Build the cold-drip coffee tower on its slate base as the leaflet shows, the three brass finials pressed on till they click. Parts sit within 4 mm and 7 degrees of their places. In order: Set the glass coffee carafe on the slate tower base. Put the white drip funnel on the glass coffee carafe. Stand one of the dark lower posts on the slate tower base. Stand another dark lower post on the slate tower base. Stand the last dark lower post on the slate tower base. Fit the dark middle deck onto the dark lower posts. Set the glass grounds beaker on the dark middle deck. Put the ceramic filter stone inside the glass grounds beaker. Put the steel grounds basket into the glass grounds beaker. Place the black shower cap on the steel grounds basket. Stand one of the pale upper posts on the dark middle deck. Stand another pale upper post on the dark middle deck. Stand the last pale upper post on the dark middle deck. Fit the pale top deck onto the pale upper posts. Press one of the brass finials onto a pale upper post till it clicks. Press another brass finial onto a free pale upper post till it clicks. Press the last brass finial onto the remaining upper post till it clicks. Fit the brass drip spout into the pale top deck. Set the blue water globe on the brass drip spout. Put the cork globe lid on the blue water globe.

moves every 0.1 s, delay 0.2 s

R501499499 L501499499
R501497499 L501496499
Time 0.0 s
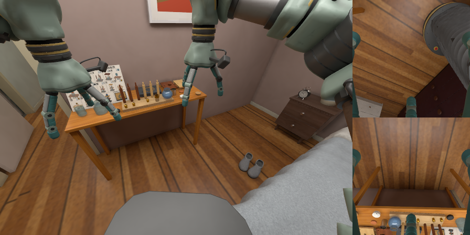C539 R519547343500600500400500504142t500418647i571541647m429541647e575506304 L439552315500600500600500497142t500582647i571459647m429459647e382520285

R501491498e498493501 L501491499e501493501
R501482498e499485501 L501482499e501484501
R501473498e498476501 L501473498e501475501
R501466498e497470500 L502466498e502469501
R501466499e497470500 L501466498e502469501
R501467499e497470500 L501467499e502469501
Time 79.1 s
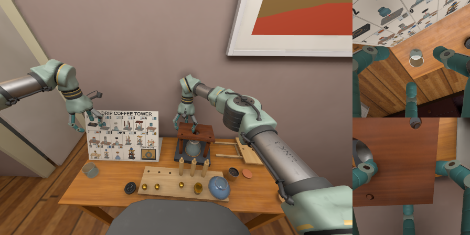C539 R513616374496599485424507564078t500444646i540518646m462516646e551554321 L400595354500600500600500497070t500542646i537478646m463479647e377539287

hold
R504497496
hold
R501499496
R500501497
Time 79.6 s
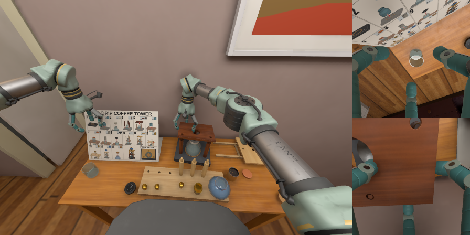C539 R514615374496599485424507564078t500444646i539518646m462516646e552553321 L400595354500600500600500497070t500542646i537478646m463479647e377539287

hold
R501501497
R502501497
R502501498
R502501498
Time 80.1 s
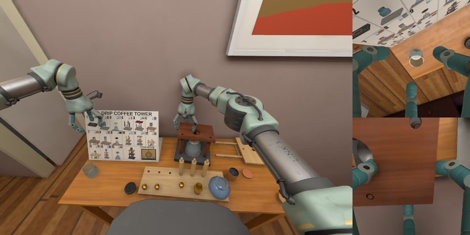C539 R514616373496599485424507564078t500444646i540518646m462516646e552554321 L400595354500600500600500497070t500542646i537478646m463479647e377539287

R501500497
R501499495i477477490
R501499496
R500498497
R499499498
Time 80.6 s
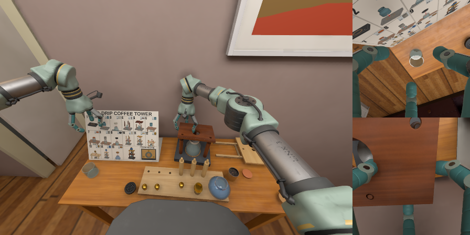C539 R514616373496599485424507564078t500444646i539518646m462516646e553553321 L400595354500600500600500497070t500542646i537478646m463479647e377539287

R499498497
R499497498
R500498498
R500500498
R501501497
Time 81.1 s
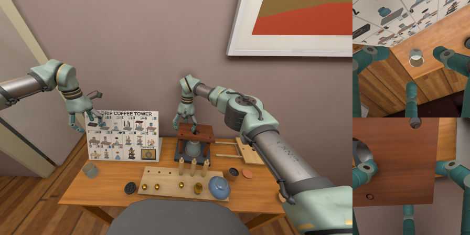C539 R513615373496599485424507564078t500444646i539518646m462516646e552553321 L400595354500600500600500497070t500542646i537478646m463479647e377539287

R502501497
hold
hold
R502500498
R501499500
hold
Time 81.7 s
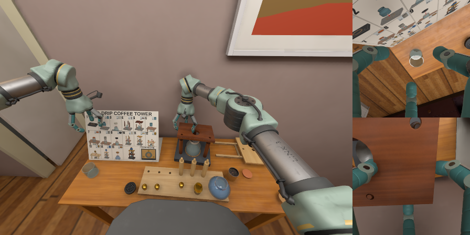C539 R513616373496599485424507564078t500444646i539518646m462516646e552554321 L400595354500600500600500497070t500542646i537478646m463479647e377539287

R500498499
R501498498
hold
R502500498
Rt501530495i476477489m516487495
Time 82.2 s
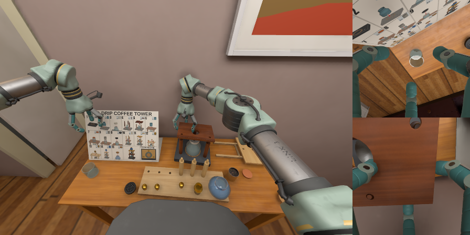C539 R513615374496599485424507564078t500444646i539518646m462516646e551553320 L400595354500600500600500497070t500542646i537478646m463479647e377539287

R502501497
R501501497
hold
hold
R501501497
R501502497
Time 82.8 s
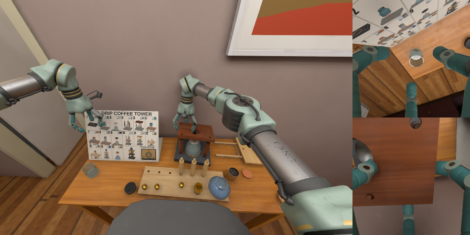C539 R513616374496599485424507564078t500444646i539518646m462516646e550554321 L400595354500600500600500497070t500542646i537478646m463479647e377539287

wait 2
R501502498499500500500
R501502498497500500500
R501502498495500500500
R500501498495500500500
hold
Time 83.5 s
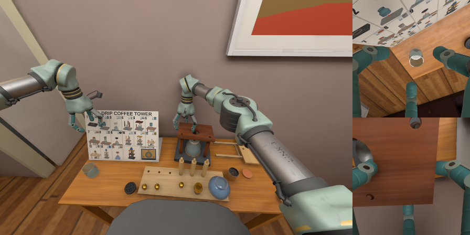C539 R513616374496598483424508564078t500444646i539518646m462516646e548554321 L400595354500600500600500497070t500542646i537478646m463479647e376539287

hold
R502499497499500500500
hold
hold
R501498495
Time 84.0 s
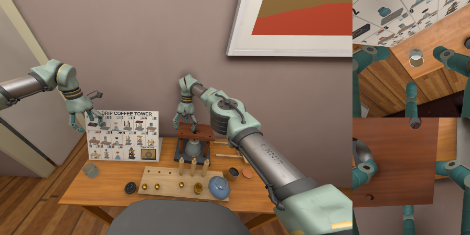C539 R513616375497598481423510564078t500444646i539518646m462516646e541555320 L400595354500600500600500497070t500542646i537478646m463479647e377539287

hold
hold
R502490496
R503483497500501500500
R504481497503501501500
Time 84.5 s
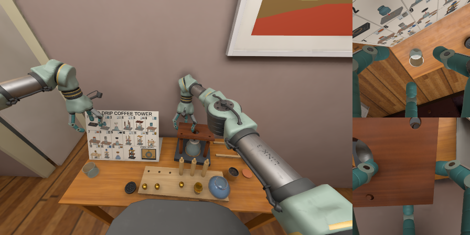C539 R513616375497598480423510563078t500444646i539518646m462516646e538556320 L400594355500600500600500497070t500542646i537478646m463479647e377539288

R504480497506502501500
R503490493
R503493493503501501500
hold
hold
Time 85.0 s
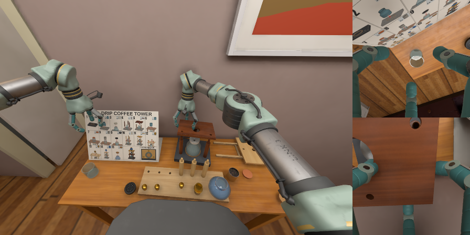C539 R513611374495599485424506565078t500444646i539518646m462516646e551550320 L400595354500600500600500497070t500542646i537478646m463479647e376539286

hold
hold
hold
R501500498
R501501498500500499500
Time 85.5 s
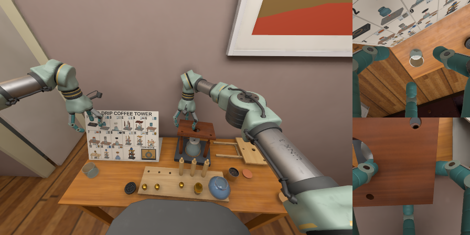C539 R514610374495599486424505565078t500444646i539518646m462516646e553550320 L400595354500600500600500497070t500542646i537478646m463479647e377539287

R500503498
R501504498
R501505497
R502506497
R502506496
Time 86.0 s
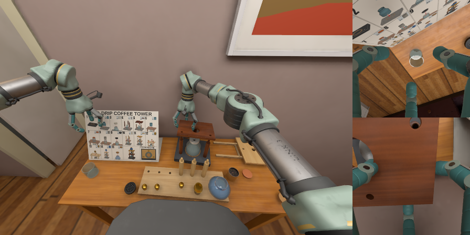C539 R513612374495599486424506565078t500444646i539518646m462516646e551551320 L400595354500600500600500497070t500542646i537478646m463479647e377539287

R502506497
R502505497t501530495i475477489m516488495
R501506497
R501506497
R501506497
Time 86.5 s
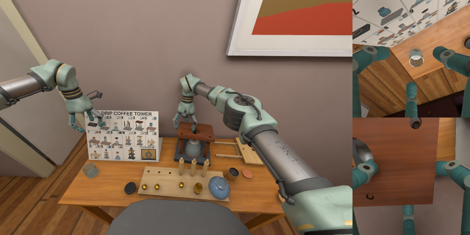C539 R513615374495599486424506565078t500444646i539518646m462516646e551553320 L400595354500600500600500497070t500542646i537478646m463479647e376539287

R502506497
R502506496
R502506496
R501505496
R501505497
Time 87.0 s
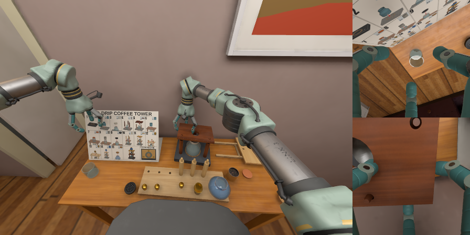C539 R513619374495599486424506565078t500444646i539518646m462516646e551555320 L400595354500600500600500497070t500542646i537478646m463479647e377539287

R501505497
hold
R501498497
hold
hold
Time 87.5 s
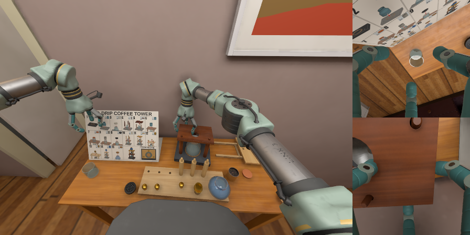C539 R513620374496599486424506565078t500444646i539518646m462516646e551556321 L400595354500600500600500497070t500542646i537478646m463479647e377539287

hold
hold
R502498496
hold
R502499496501500500500
R502499497503500499500
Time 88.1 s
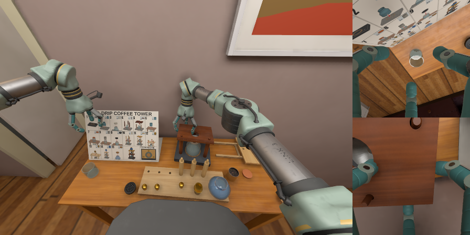C539 R513620374496599486424506565078t500444646i539518646m462516646e551556321 L400595354500600500600500497070t500542646i537478646m463479647e377539287

R502499497504501499500
R502499497504501499500
R501499497504501499500
R501499497504501499500
R501499497504501499500
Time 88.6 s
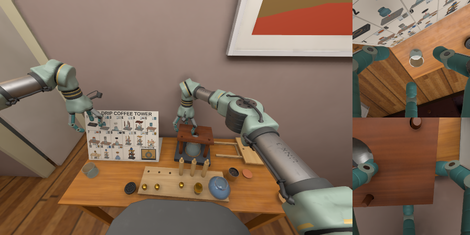C539 R513620374497599490425504566078t500444646i539518646m462516646e555556321 L400595354500600500600500497070t500542646i537478646m463479647e377539287

R501499497504501499500
R502501497
R502503497
R501503498t501530495i474476489m515489496
R501503498
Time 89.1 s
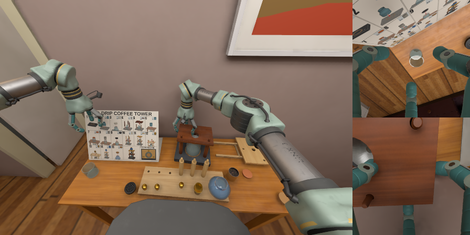C539 R513620374498600495426502567078t500444646i539518646m462516646e558556321 L400595354500600500600500497070t500542646i537478646m463479647e377539287

R501502498
R501498498
hold
hold
hold
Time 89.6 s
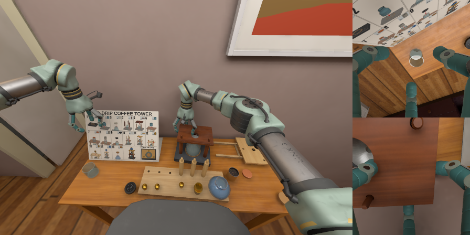C539 R514621374499600495426502567078t500445646i539518646m462517646e558556321 L400595354500600500600500497070t500542646i537478646m463479647e377539287

R501499498500500500500
hold
Rt501525497i476480491m513490497 Lt500502501i501500501m499499500
R502499497t501511500i490491498m505496499 L499504495
R502498497t500499500i501500500m499500500 L497511489t500501500i501500500
